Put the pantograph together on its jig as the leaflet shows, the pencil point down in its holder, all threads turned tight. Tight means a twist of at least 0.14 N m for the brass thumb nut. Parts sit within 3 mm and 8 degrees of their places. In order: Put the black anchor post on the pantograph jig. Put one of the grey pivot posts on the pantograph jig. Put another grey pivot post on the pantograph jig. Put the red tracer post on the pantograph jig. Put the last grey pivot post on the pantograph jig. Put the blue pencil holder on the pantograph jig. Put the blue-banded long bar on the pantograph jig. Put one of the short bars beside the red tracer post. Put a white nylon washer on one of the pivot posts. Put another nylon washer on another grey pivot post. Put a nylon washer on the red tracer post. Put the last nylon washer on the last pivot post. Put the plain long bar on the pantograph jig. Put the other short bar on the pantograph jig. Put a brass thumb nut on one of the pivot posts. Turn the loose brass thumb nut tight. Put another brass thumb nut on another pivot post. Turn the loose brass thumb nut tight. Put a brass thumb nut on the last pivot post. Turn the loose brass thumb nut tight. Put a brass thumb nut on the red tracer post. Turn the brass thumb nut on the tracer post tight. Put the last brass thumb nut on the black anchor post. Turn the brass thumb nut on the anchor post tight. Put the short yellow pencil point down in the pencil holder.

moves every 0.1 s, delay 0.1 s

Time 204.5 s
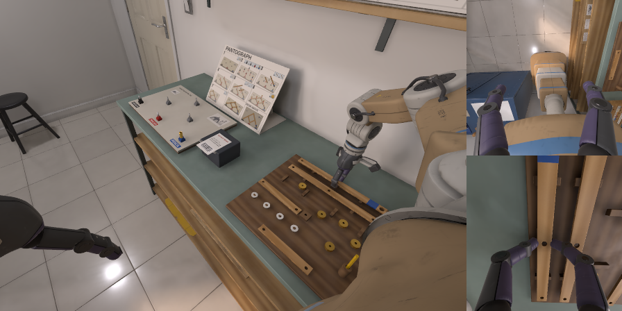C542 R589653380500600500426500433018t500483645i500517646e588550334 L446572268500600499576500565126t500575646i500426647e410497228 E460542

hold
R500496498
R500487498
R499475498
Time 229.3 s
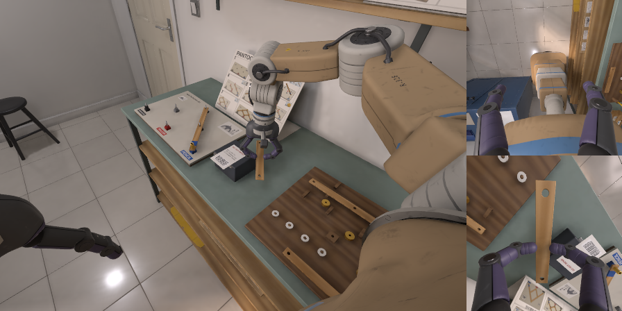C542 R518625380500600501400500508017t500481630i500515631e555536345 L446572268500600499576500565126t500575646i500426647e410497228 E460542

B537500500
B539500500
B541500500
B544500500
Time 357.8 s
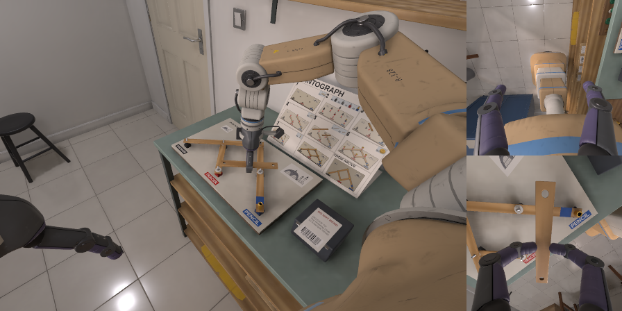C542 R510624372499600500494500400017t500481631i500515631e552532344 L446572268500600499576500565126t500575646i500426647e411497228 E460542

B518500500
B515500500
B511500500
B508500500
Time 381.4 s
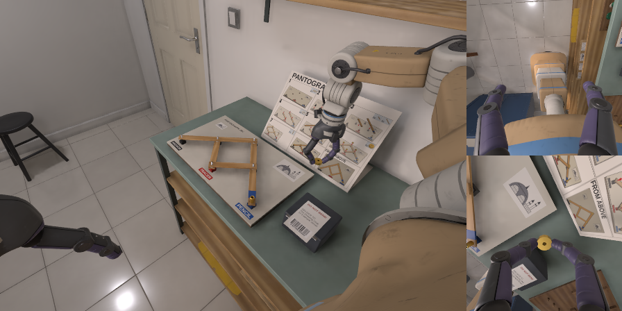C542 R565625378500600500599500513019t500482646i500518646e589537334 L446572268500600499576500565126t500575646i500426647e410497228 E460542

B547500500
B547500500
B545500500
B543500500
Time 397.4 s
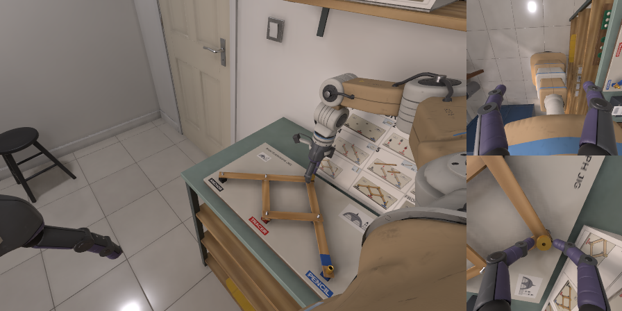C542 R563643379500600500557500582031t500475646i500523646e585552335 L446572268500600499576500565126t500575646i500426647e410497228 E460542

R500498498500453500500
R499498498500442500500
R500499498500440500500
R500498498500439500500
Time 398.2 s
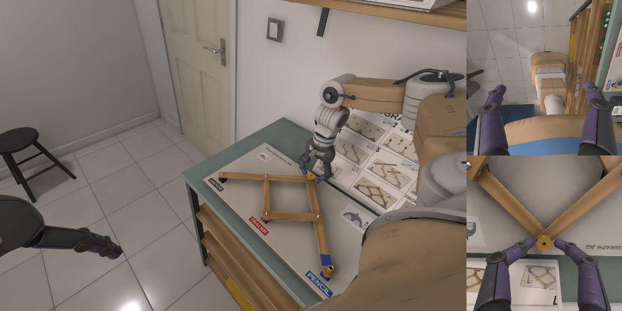C542 R563643379500600500420500560032t500475646i500524646e586550335 L446572268500600499576500565126t500575646i500426647e410497228 E460542

R500498498500439499500
R500498499500439499500
R500498498500439500500
R500498498500439500500
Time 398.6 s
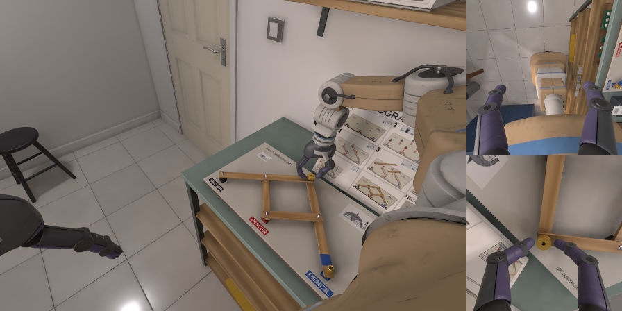C542 R563642379500600500403500476032t500475646i500524646e585548336 L446572268500600499576500565126t500575646i500426647e410497228 E460542

R500498498500439500500
R499498499501440500500
R500498498501440500500
R500498498500440500500
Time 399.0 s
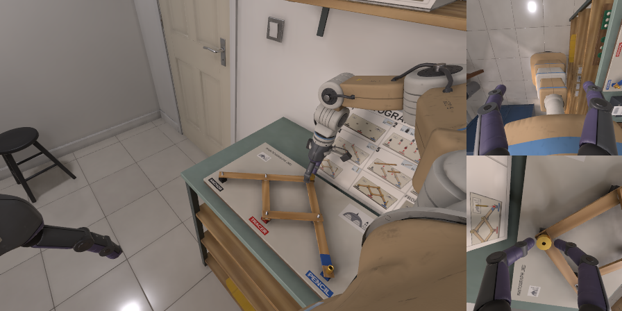C542 R563642379500600500456500410032t500475646i500524646e585547336 L446572268500600499576500565126t500575646i500426647e410497228 E460542

R500498498500439499500e495495503
R500498499500439500500
R500498499500438500500
R500498498501439500500
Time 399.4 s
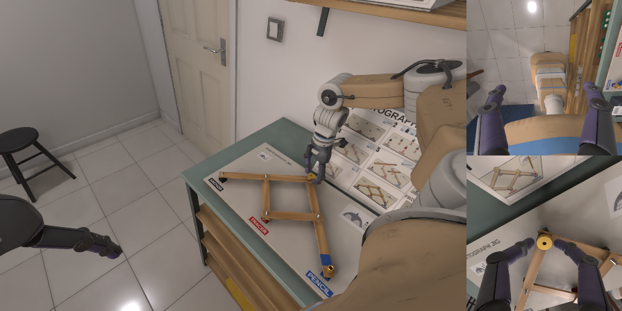C542 R563642379500600500542500409032t500475646i500524646e584545336 L446572268500600499576500565126t500575646i500426647e410497228 E460542

R500498498501439500500
R501498498500439500500
R500498498500442500500t500505500i500496500
R500498498500463500500
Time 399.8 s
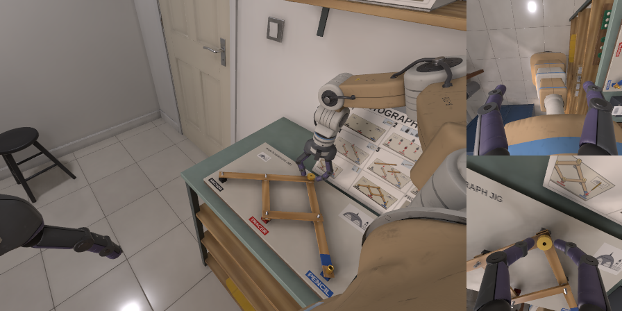C542 R563643379500600500597500474032t500476646i500524646e584544337 L446572268500600499576500565126t500575646i500426647e410497228 E460542

Rt500505500i500496500
R500498499t500504500i500496500
R500498499501500500500t500501500i500499500
Rt500503498i500494498
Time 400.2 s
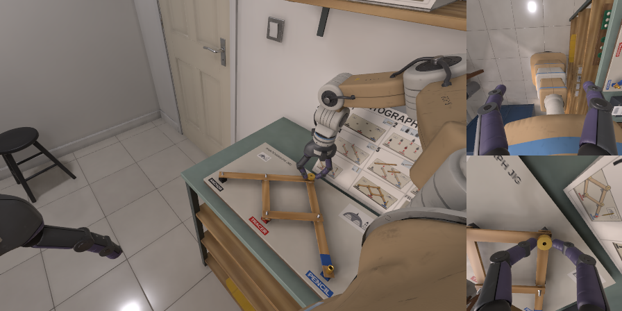C542 R563642379500600500600500496022t500481646i500520647e584544336 L446572268500600499576500565126t500575646i500426647e410497228 E460542

R500498498500504500500t500506498i500491497
R500498498500525500500
R500498498500547500500e497500502
R500498498500558500500t500506498i500491497
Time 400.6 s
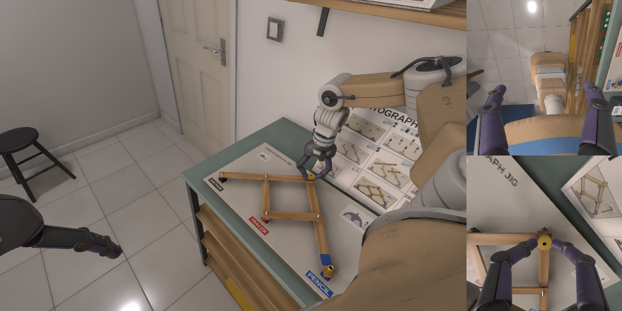C542 R563643379500600500596500473020t500482646i500519646e585544336 L446572268500600499576500565126t500575646i500426647e410497228 E460542

R499498498500561500500
R500498498500561500500
R500498498500560500500
R500498498500560500500
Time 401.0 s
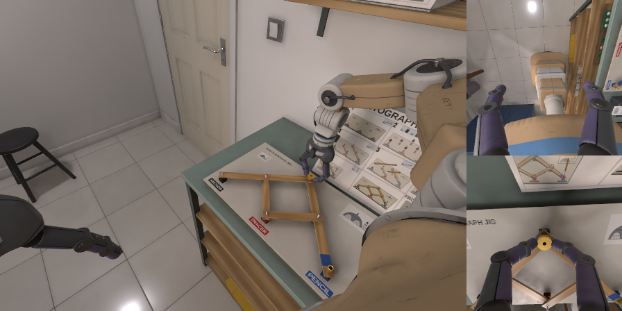C542 R563643379500600500541500409020t500482646i500519646e585546336 L446572268500600499576500565126t500575646i500426647e410497228 E460542

R500498498500563500500
R499498498500561500500
R499498498500562500500
R499498498500560500500
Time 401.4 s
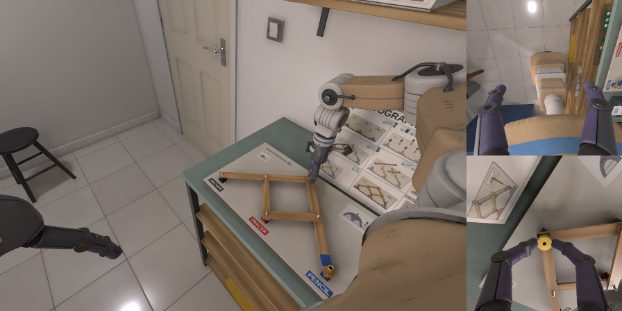C542 R563643379500600500455500411020t500482646i500519646e585548336 L446572268500600499576500565126t500575646i500426647e410497228 E460542

R500498498500561500500e497500501
R500498498500562500500
R499498499500562501500
R500499498500561501500
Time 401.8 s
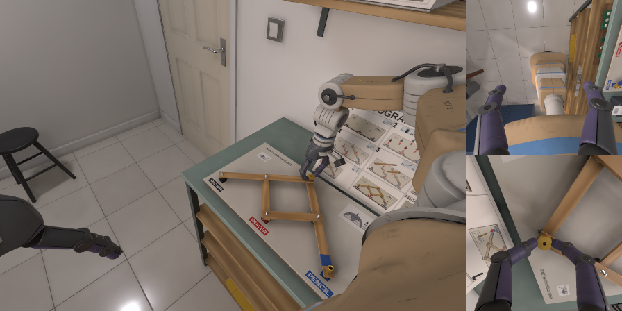C542 R563643378500600500402500479020t500482646i500519646e585548336 L446572268500600499576500565126t500575646i500426647e410497228 E460542

R500498498500561500500
R500498498500561500500
R499499499501560500500
R500498499500562500500
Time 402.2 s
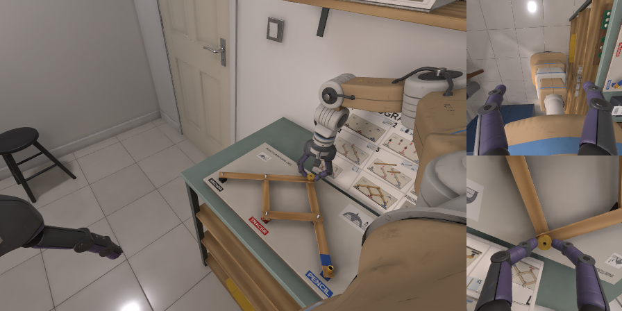C542 R563643379500600500421500561020t500482646i500519646e585550335 L446572268500600499576500565126t500575646i500426647e410497228 E460542

R500498498500562500500
R500499498500560500500
R500498498501561500500e499501501
R500498499501562500500
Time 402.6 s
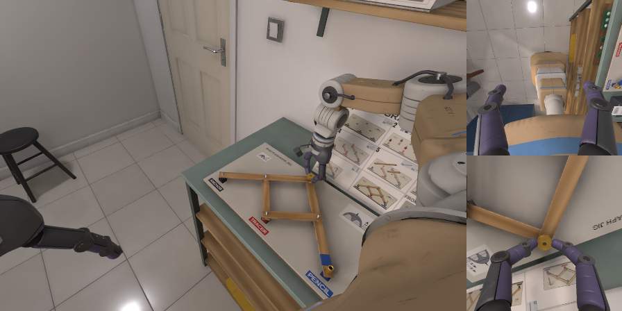C542 R563643379500600500497500600020t500482646i500519646e585551335 L446572268500600499576500565126t500575646i500426647e410497228 E460542

R500498499501557501500
R500499498500537501500
R500498498500514500500
hold
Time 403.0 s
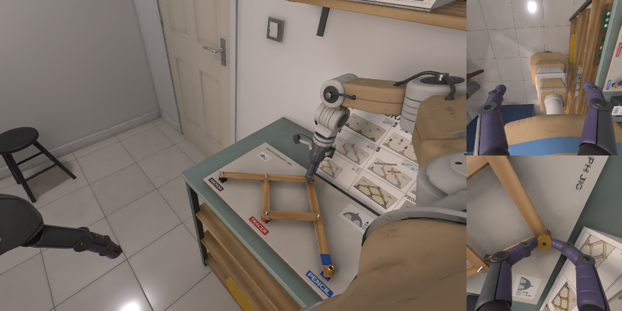C542 R563643379500600500559500581020t500482646i500519646e586551335 L446572268500600499576500565126t500575646i500426647e410497228 E460542

hold
Rt500505498i500494498
Rt500502500i500498500
Rt500499500i500501500
Rt500497500i500503500
Rt500496500i500504500
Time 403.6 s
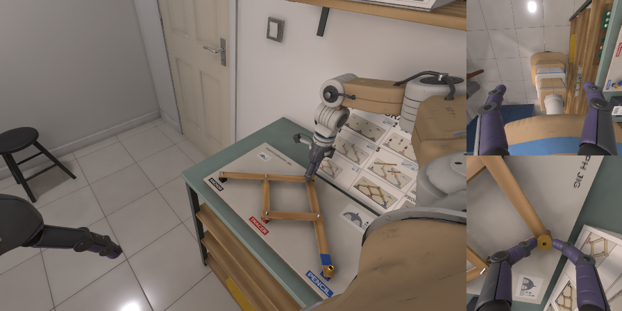C542 R563643379500600500559500581024t500480646i500521646e586551335 L446572268500600499576500565126t500575646i500426647e410497228 E460542

hold
Rt500497500
hold
R500498498500497500500t500498500i500501500
R500498498500476500500
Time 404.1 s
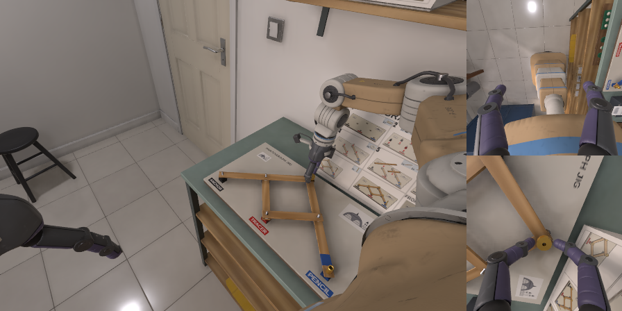C542 R563643379500600500559500581031t500476646i500524646e586551335 L446572268500600499576500565126t500575646i500426647e410497228 E460542

R500498498500454500500
R499498498500443500500
R500499498500440500500
R500499498500439500500
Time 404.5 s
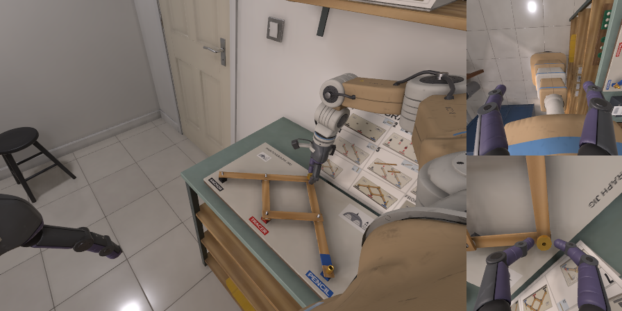C542 R563643379500600500499500600032t500475646i500524646e586551335 L446572268500600499576500565126t500575646i500426647e410497228 E460542

R500498499500439500500e496495502
R499498498500440500500
R499498498501441500500
R500498498501440500500
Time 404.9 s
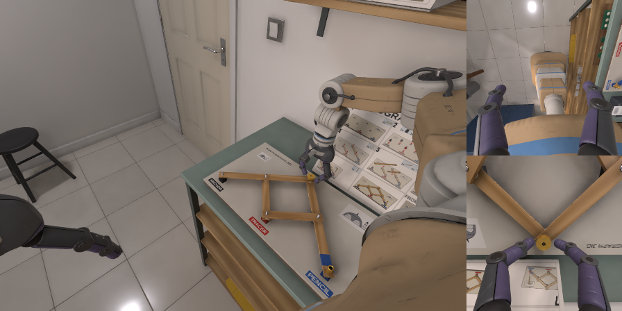C542 R563643379500600500422500562032t500475646i500524646e585549335 L446572268500600499576500565126t500575646i500426647e410497228 E460542

R500498499500440499500
R500498498500440499500
R499498498500440500500
R500498498500439500500
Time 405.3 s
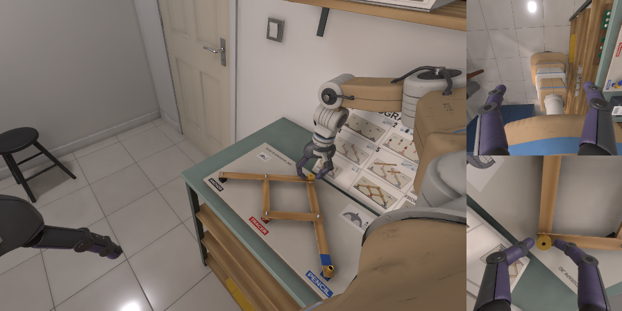C542 R563643379500600500402500481032t500475646i500524646e585548336 L446572268500600499576500565126t500575646i500426647e410497228 E460542

R500498498500439500500
R500498498500440500500e496494502
R500498498501439500500
R500497499501440499500
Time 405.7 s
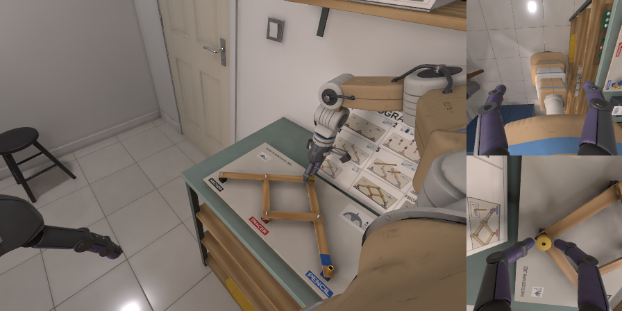C542 R563643379500600500452500412032t500475646i500524646e585546336 L446572268500600499576500565126t500575646i500426647e410497228 E460542

R500498498500440499500
R500498498500440500500
R500498498500439500500
R501498498500440500500
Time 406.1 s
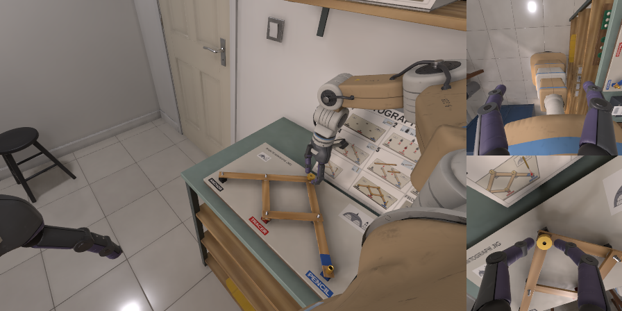C542 R563643378500600500536500407032t500475646i500524646e585546336 L446572268500600499576500565126t500575646i500426647e410497228 E460542

R500498499500440500500
R500498499501440500500
R499498498501444500500t500505500i500496500
R500498498500465500500
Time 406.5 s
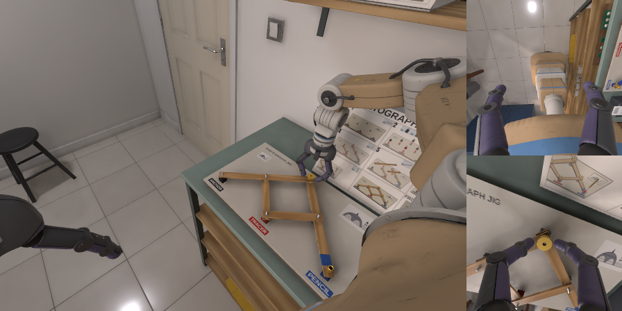C542 R563643379500600500595500467032t500475646i500524646e584545336 L446572268500600499576500565126t500575646i500426647e410497228 E460542

R500498498500486500500t500505500i500496500
R500498499t500504500i500496500
Rt500502499i500498499
Rt500505498i500493498
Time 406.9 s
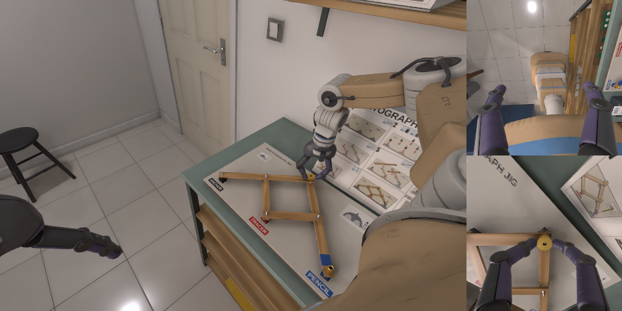C542 R563643379500600500599500489023t500481646i500520647e584545337 L446572268500600499576500565126t500575646i500426647e410497228 E460542

R500498498500504500500t500506498i500491497
R500498498500524500500e497499501
R500498498500546500500t500506498i500491497
R500498498500557500500
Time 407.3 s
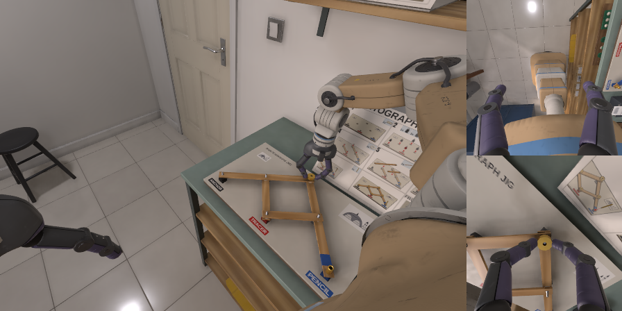C542 R563643379500600500594500467020t500482646i500519646e584545337 L446572268500600499576500565126t500575646i500426647e410497228 E460542

R500498498500560500500
R500498498500561500500
R500498498500560500500
R500498498500559500500
